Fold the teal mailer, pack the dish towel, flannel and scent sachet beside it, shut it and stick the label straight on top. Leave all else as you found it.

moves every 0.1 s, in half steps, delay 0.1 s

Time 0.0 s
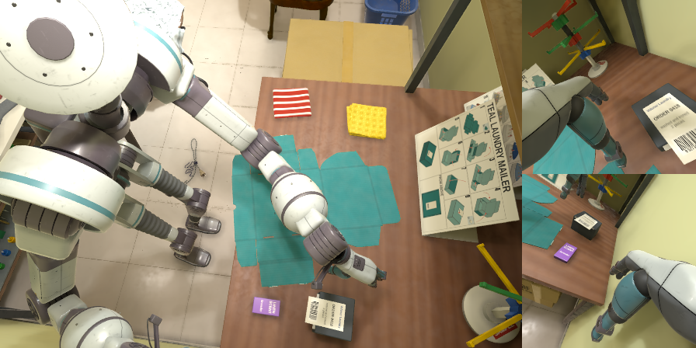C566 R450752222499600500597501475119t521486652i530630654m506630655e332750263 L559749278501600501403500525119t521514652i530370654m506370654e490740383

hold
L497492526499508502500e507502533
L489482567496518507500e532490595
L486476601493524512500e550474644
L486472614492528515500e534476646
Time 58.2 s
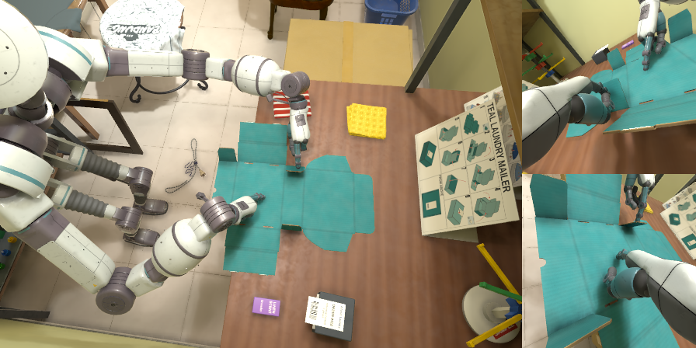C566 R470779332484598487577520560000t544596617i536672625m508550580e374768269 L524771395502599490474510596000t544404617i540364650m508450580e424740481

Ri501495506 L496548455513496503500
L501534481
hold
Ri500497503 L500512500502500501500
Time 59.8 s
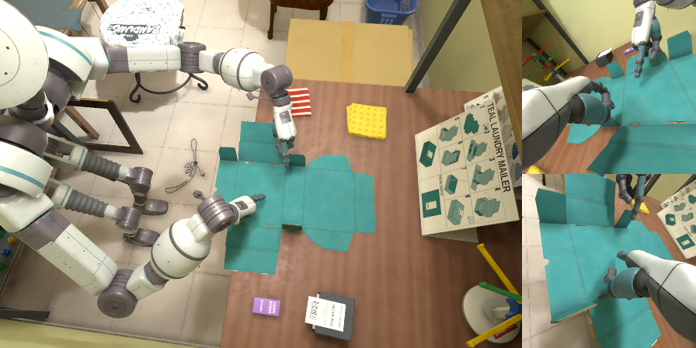C566 R469765326482597485577523560000t544596617i536676621m508550580e379762266 L507756392504600492461509592000t544404617i540364650m508450580e418740493

R503442460505500495500i500496504e500452446 L418530435505478503500
R506448453508500492500 L423544432501480502500
R509452450510500491500 L428550433501482502500
R510456447509500489500 L430554434500482500500
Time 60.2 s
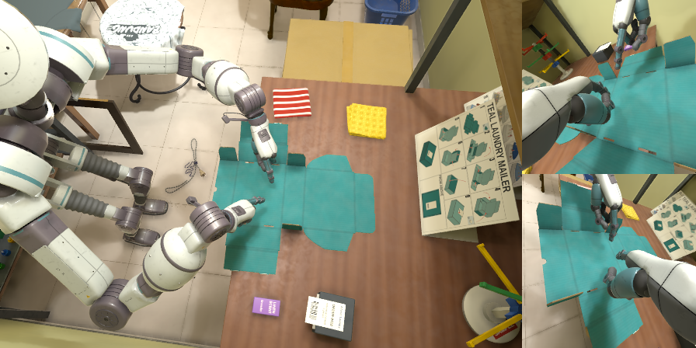C566 R471753317487599490578516561000t544596617i536672625m508550580e378755257 L491764379504600494448507585000t544404617i540364650m508450580e413747492

R510456447509500489500 L435552437500482500500
R513462449509500487500 L444556447498486501500
R518464453509500487500 L460558461500490500500
R522474461508500490500 L480560481
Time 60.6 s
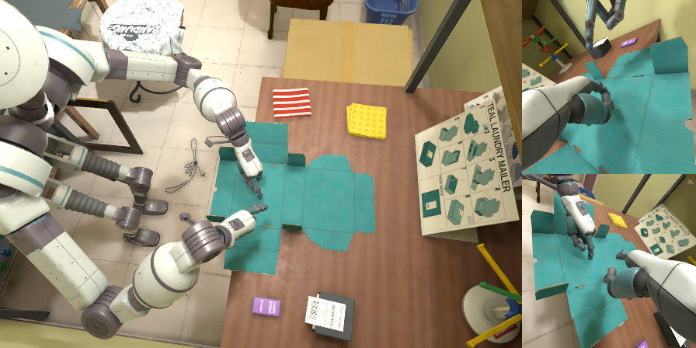C566 R474746308495600496578507562000t544596617i536672625m508550580e375753253 L480774368504600494439507579000t544404617i540364650m508450580e410754488

R524480468508500492500 L494554493
R518490481505500495500 L501534502
hold
hold
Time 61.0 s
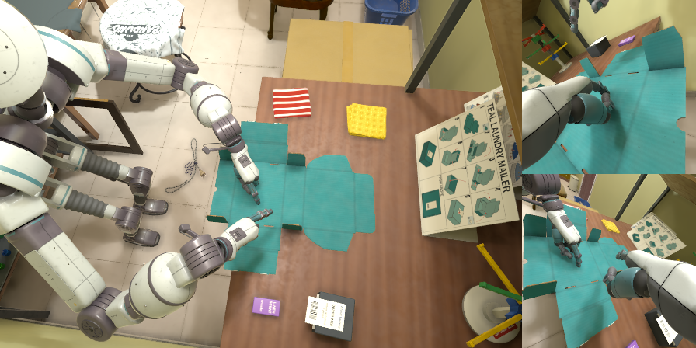C566 R477742303500600500579500562000t544596617i536672625m508550580e374752251 L478780367507599491439511578000t544404617i540361648m508450580e405759488

hold
Li500503502
Li500503502
Rt500498503i500498502 Li500504502
Rt498481519i498489511m500498514
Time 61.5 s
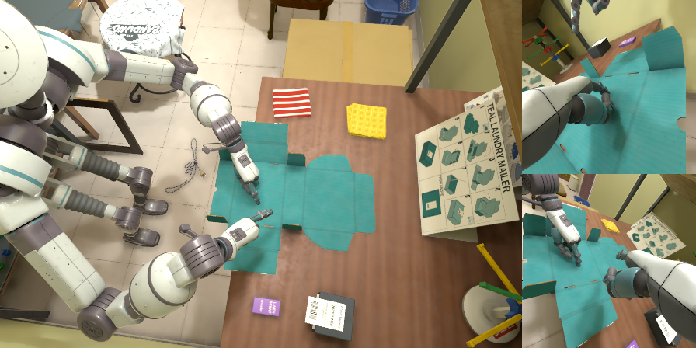C566 R477742303500600500579500562000t544595617i536672626m508550580e374752251 L478780367507599490439512578000t544404617i540362649m508450580e405760489

Rt492446537i496480518m499513549
Rt485415533i495470521m498552568
Rt484421516i496470517m498578553 Li500504502
Rt485443499m499564522
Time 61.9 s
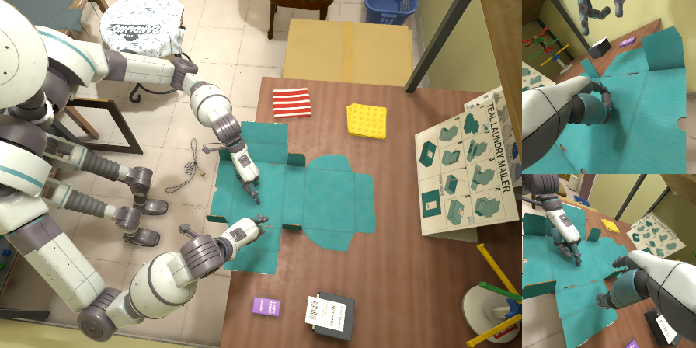C566 R477742303500600500579500562083t531516657i531641649m506596652e374752251 L478780367507599490439512578000t544404617i540363649m508450580e405760489

Rt491471495i499489505m500531503 Li499505502
Rm500511500
Rm500505500
hold
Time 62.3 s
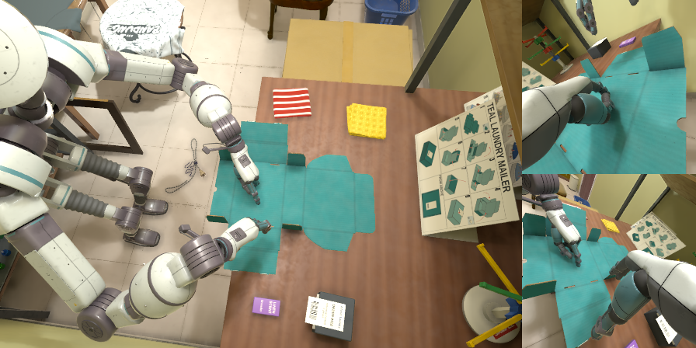C566 R477742303500600500579500562119t522488652i530628654m506629655e374752251 L478780367507599490439512578000t544404617i540363649m508450580e405760489

Rt499499500 Li500505502
hold
Rt500505501i500499500m500499499
R513504501507508504500t500509502i500496501m500496500
R528504505518516512500t500512501i500494500m500493500 L502522499
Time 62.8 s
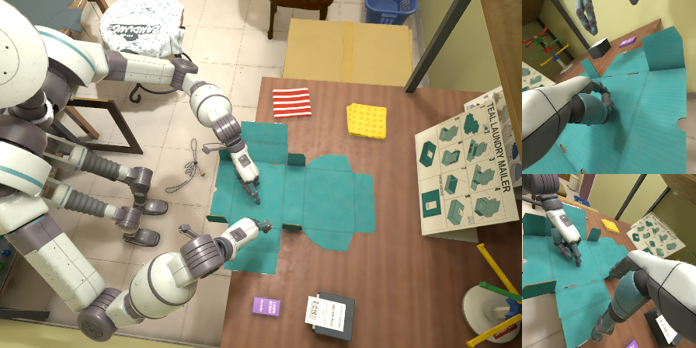C566 R477742303500600500579500562118t522488652i530624655m506629654e374752252 L478780367507599490439512578000t544404617i540363649m508450580e405760489

R538504508525522516500t500512500i500494499m500490500 Li500506502
R540504510528524517500t500508500i500495498m500489500
R538506508527526515500i500494499m500489500
R538506508527526515500t500501498i500492500m500490500 Li499506502
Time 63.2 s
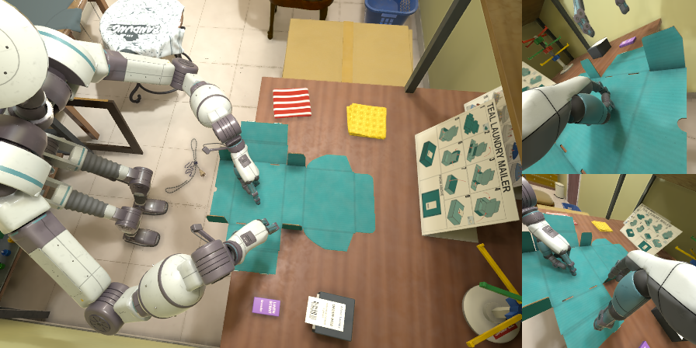C566 R484742306490598519588499548093t522503654i530616655m506617654e379754258 L479780367507599490439512578000t544404617i541363649m508450580e405760489

R538506508527524515500t500505499i500490500m500490500
R538506508527524515500t500508500i500490500m500489500
R538506508525524516500t500510500i500490500m500489500
R536506509525524516500t500511500i500490500m500489500
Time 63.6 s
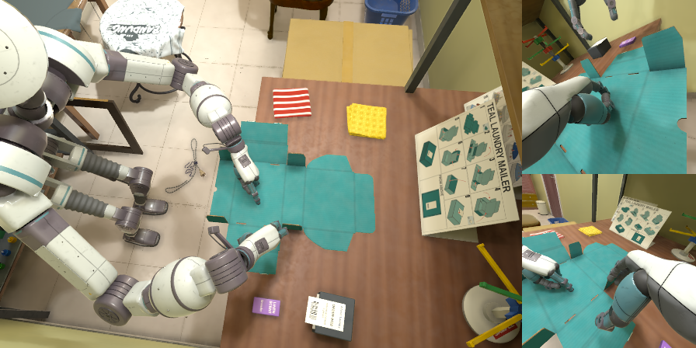C566 R491743309485591539595502532075t522509653i530604655m506604654e383756263 L478780366507599490439512578000t544404617i540363649m508450580e405760488

R536506509527526515500t500511500i500489500m500489500 Li499506503
R536508509527526515500t500510500i500489500m500489500
R536508511525524516500t500510500i500489500m500489500
R536506509525524516500t500509500i500495500m500495500
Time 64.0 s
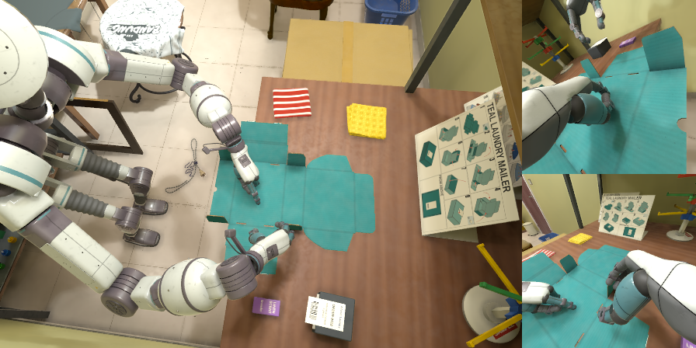C566 R497743312483579559598509516047t522522653i530590655m506589655e386759269 L478780367507599490439512578000t544404617i540363650m508450580e405760489

R536508509527526515500t500510500i500495500m500495500 Li500507502
R536508509527526515500t500502499i500496499
R534510511527524515500t500499500i500499500m500499500
R534508511525524516500t499500500i500499500m500499500
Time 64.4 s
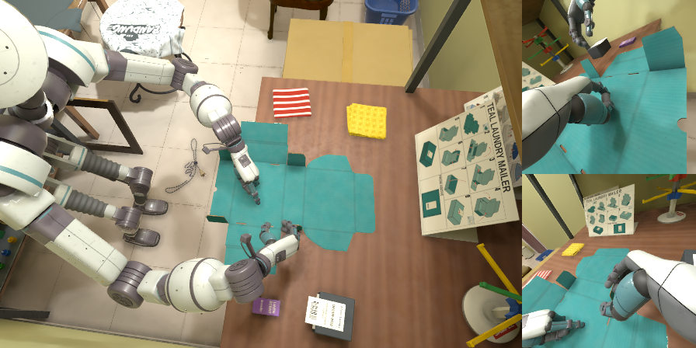C566 R504743315487565575598519501033t522530653i530583654m506583655e388762275 L479780366507599490439512578000t544404617i540364649m508450580e405760488

R532510512525526516500t500503501
R532508510527526515500t500504500
R532510512527524515500t501509498i500494499m500497499 Li499507503
R534508511527524515500t500501500i500501500m500499500
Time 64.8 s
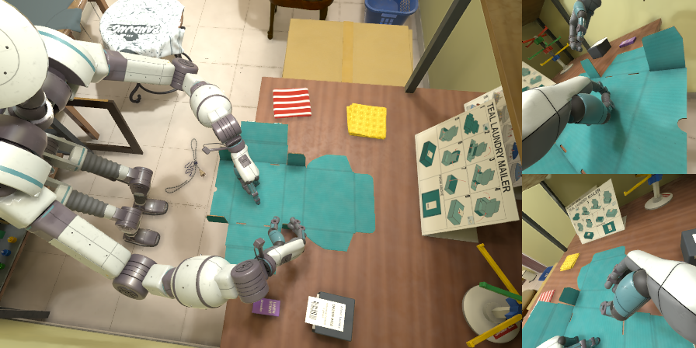C566 R511744318494548588594531489030t522532653i530582654m506582655e389765282 L479780366507599490439512578000t544404617i540364649m508450580e405760488

R533508514525524516500i500502500m500501500
R532510512525526516500t499498501i500502501
R533510514527526515500m500501500
R531516514527524515500
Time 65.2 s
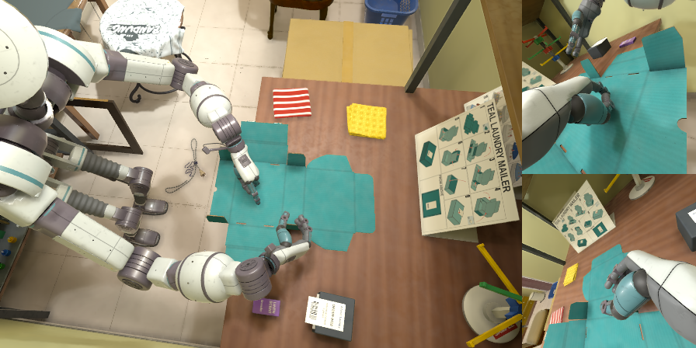C566 R518744321506531595587545480029t521533653i530583655m506582654e389769289 L479780366507599490439512578000t544404617i540364650m508450580e405760488

R528542517522520513500
R519578518515514508500
R503586518507508504500 L502524499
R483562513
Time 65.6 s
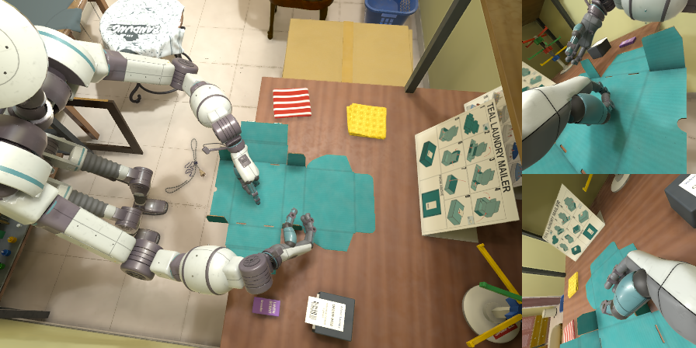C566 R522754325516519597581554476028t521534653i530582655m506583654e386774296 L479780366507599490439512578000t544404617i540364650m508450580e405760488

R468520511499502496500e455524479
R457490510498500494500e454520469
R448478508500500492500e455522479 Le514492492
R442480510500500492500m498494499
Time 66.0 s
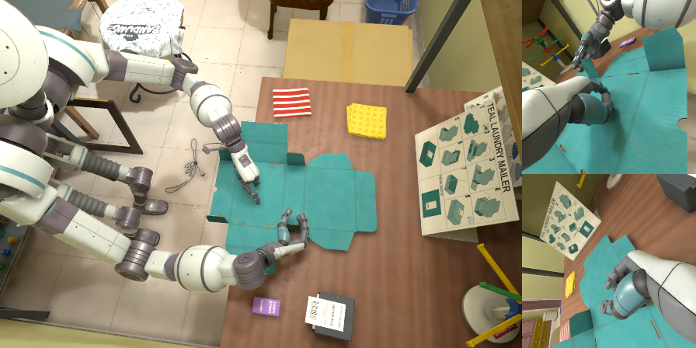C566 R517756327518519597582551475030t521534653i530582655m507587655e379778293 L479780366507599490439513578000t544404617i540364650m508450580e405760489

R439486513500500494500m498493499
R437494511501500496500m498492499
R436504509501500496500m498493499
R438512509503498495500m498495499
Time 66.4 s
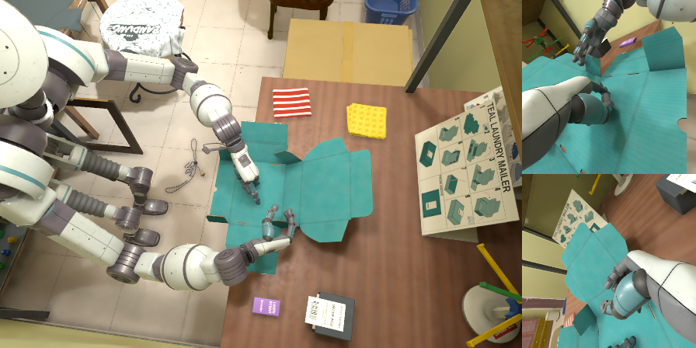C566 R504751329520518596586543474028t521534653i530582655m507582655e367785292 L478780366507599490439513578000t544404617i540364650m508450580e405759489

R441518510502498493500m498497499
R443524512502498493500m498499499
R449530510501500496500m498501500
R460536507501500496500m498502500
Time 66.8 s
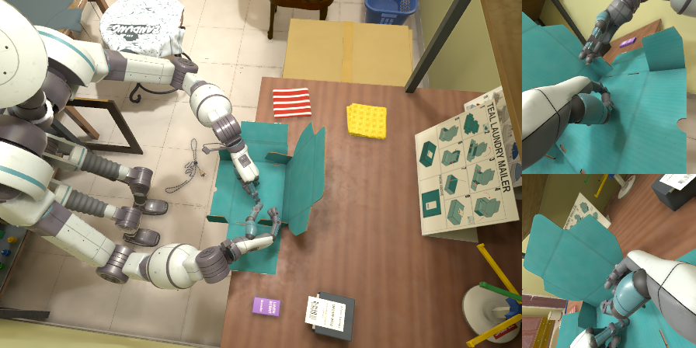C566 R491753331521517596589537474026t521534653i530582655m506577653e354791294 L478780366507599490439513578000t544404617i540364650m508450580e405759489

R474538503m499504501
R484540500502498499500m499505501
R492540500m498504501
Rm497504501
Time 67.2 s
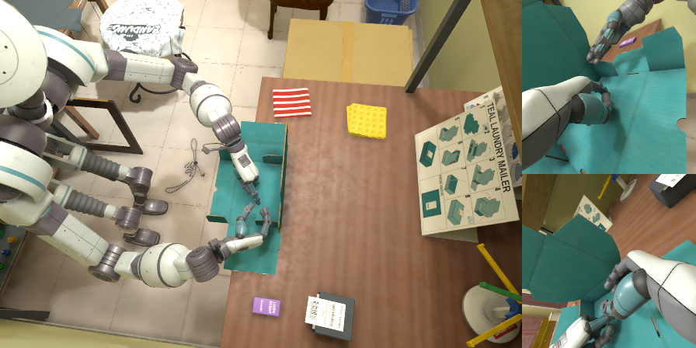C566 R486756332522517596591531474027t521534653i530582655m508580654e348793295 L478780367507599490439512578000t544404617i540363650m508450580e405759489

R500534500
hold
Rm495503501 Li500508503
R502530501
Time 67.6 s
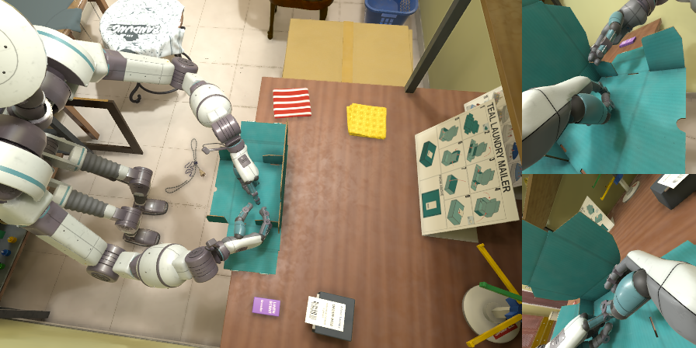C566 R485756332522518596592529474028t521534653i530582655m509582654e348793295 L478780367507599490439512578000t544404617i540363649m508450580e405759489

R503526503m494503501 L504522501
L504494505507500504500
Rm494502501 L503456510502500501500
Rm494502501 L509420512497500497500
Rm493503501 L519402509494498493500i500498499
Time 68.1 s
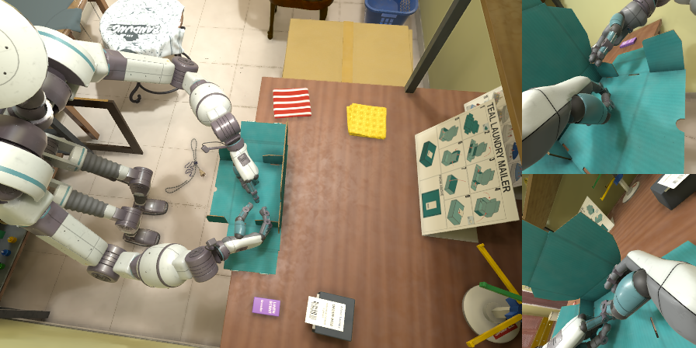C566 R486756332522518596592530474028t521534653i530582655m508581654e348793295 L478774368508599489438513578000t544404617i540370652m508450580e406757490

L528406505492496492500i500494498
Rm493502500 L540412501489494491500i500494498
Rm493502500 L546414500487492489500
L545416498487490489500e521478494
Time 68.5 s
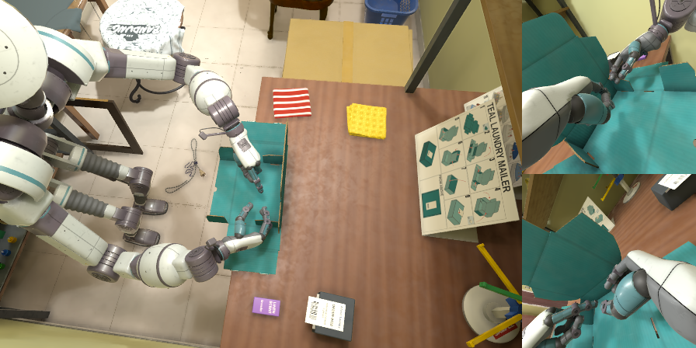C566 R486756332522518596592529474028t521534653i530582655m506582654e348793295 L484754369515597483437523574000t544404617i540365650m508450580e411752490

L551422496487490489500
L561438494486492487500
L570464491487496489500
L577490487489498491500
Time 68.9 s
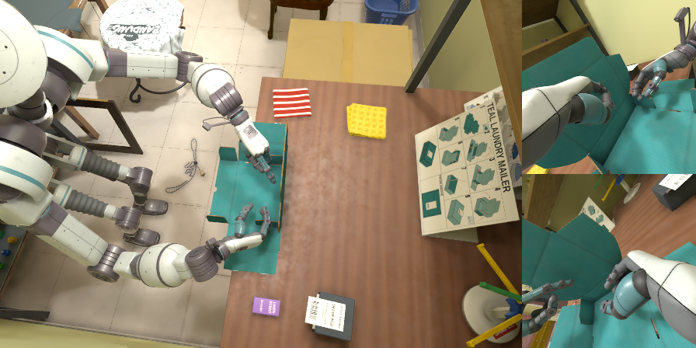C566 R486755332522518596592529474028t521534653i530582655m506582654e348793295 L493740368523594475435534568000t544404617i540364650m508450580e414749488

L579508485494500493500
L577516485496500495500i500499499
L555514489i500497498
hold
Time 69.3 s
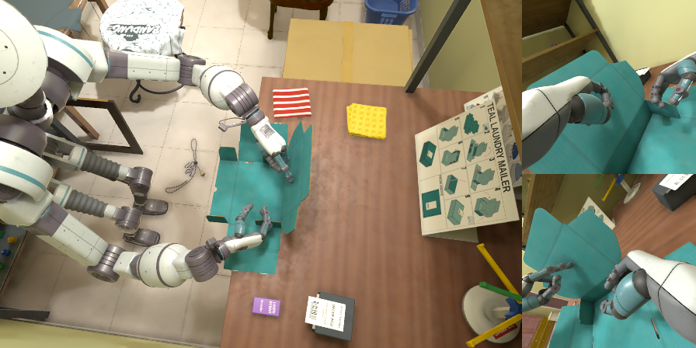C566 R486755332522518596592529474028t521534653i530582655m506582654e348793295 L510739365528591470437541566000t544404617i540367651m508450580e418749482

L477512498i500496498
Rm494503501 L427522499498500499500i499497499
L395530502497500497500
L387532504495500497500
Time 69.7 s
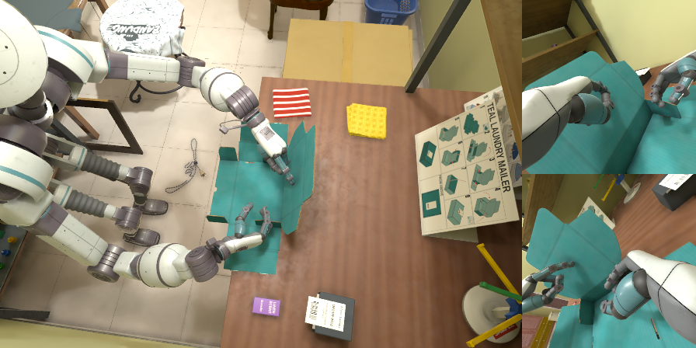C566 R486755332522518596592529474028t521534653i530582655m506582654e348793295 L501741365529591469438542566000t544404617i540363649m508450580e411754487

L387530502495502497500i500501501
L388530502e437532542
L388530502498502499500
L388530502498502499500
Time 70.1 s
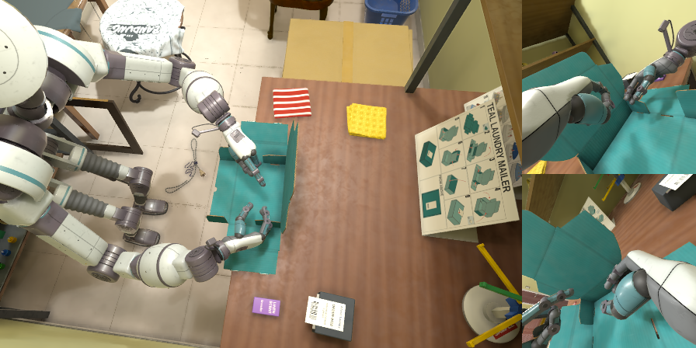C566 R486755332522518596592529474028t521534653i530582655m506582655e348792295 L478746366532589466440546565000t544404617i540364650m508450580e397762495

Rm494503500 L387532502497504497500
L388532502495504497500
L396544498495504497500
L403558494495502497500
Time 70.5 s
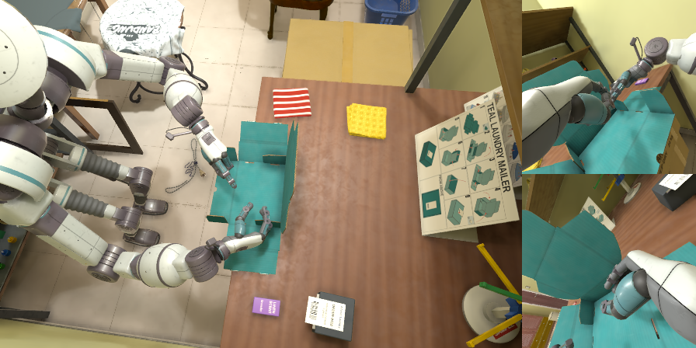C566 R486755332522518596592529474028t521534653i530582655m506582654e348793295 L454752366534586463442550564000t544404617i540364650m508450580e381769500

L412572489495502497500
L419582485493504496500
L425588483492504494500e389532512
Rm494503501 L431594484492504494500
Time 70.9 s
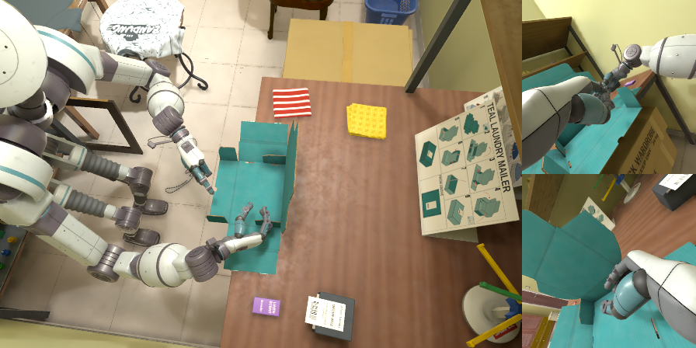C566 R486755332522518596592529474028t521534653i530582655m506582654e348793295 L436767364536583458446555563000t544404617i540364650m508450580e358778503

L453600480490502492500
L479608475487502489500
Rm494503501 L502614470484500486500
L519616470482500486500
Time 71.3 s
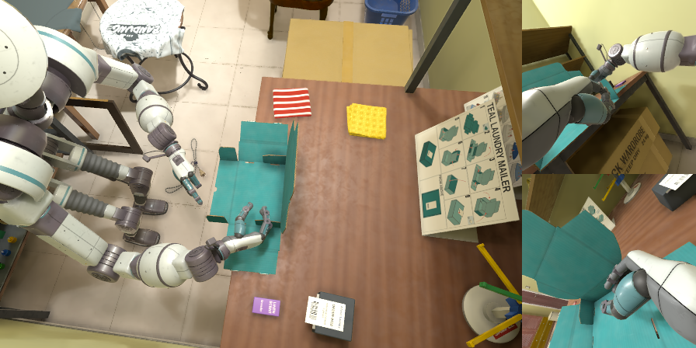C566 R486755332522518596592529474028t521534653i530582655m506583655e348793295 L427787359541577451451564559000t544404617i540364650m508450580e337784500

L545588467487500489500
L575548463492500494500
L571492470
Rm494502500 L537448484
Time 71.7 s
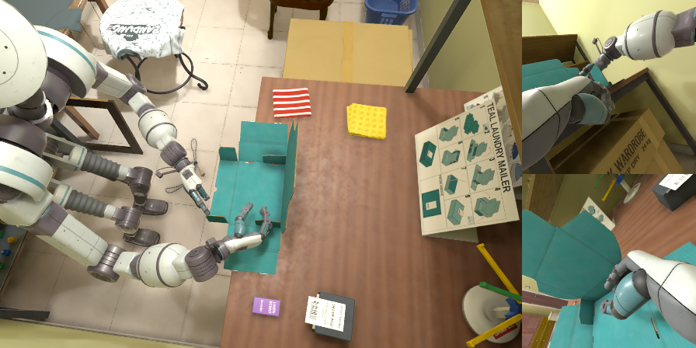C566 R486755332522518596592529474028t521534653i530582655m506583655e348793295 L437801352546569445456572553000t544404617i540364650m508450580e340789491

L517420495503500503500
L522416498506500507500
L537424498511500509500i500496498
L547436497514500513500i500495498e608468510
